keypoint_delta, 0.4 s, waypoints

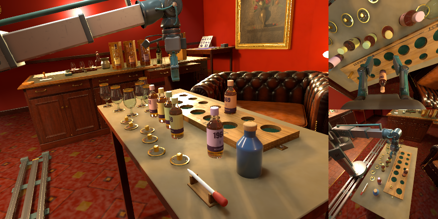R 27 131 776, 0 100 -1, -1 1 100, 52. Base. Camera 309, -3 31 95, 100 9 0

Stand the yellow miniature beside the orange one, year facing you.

R424514518487500503511499501 B500500500
